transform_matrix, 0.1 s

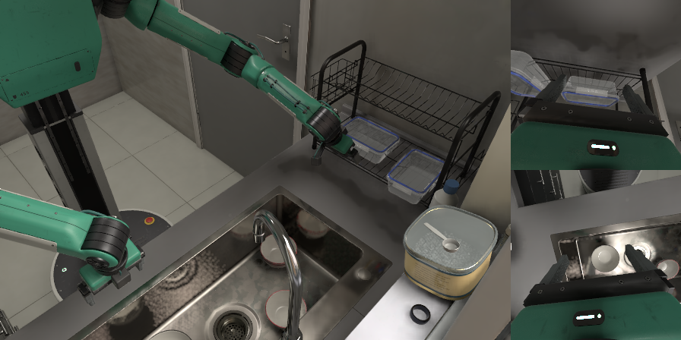R 650 -129 175, -29 -3 -96, -9 100 -1, 110. L 643 631 117, -5 56 -83, -100 -7 2, 110. Camera 1232 -196 963, -57 46 -68, 64 76 -2
right matrix: -0.953 -0.091 -0.290 0.650 -0.085 0.996 -0.032 -0.129 0.291 -0.006 -0.957 0.175; gripper: 0.110
left matrix: 0.050 -0.997 -0.054 0.643 -0.826 -0.071 0.559 0.631 -0.561 0.017 -0.827 0.117; gripper: 0.110

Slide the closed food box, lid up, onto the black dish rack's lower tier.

right matrix: -0.953 -0.090 -0.289 0.650 -0.085 0.996 -0.031 -0.129 0.291 -0.005 -0.957 0.175
left matrix: 0.050 -0.997 -0.057 0.647 -0.827 -0.074 0.557 0.595 -0.560 0.020 -0.829 0.134
